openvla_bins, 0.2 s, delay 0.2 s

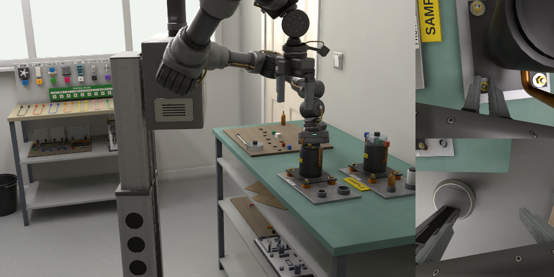R 236 -101 1313, 3 96 28, 47 23 -85, 110. L 411 92 1854, 3 100 -7, -100 3 2, 13. Base. Camera 666, -3 -96 -28

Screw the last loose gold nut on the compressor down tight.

128 128 128 128 128 128 255 127 128 128 130 206 151 22 128 128 128
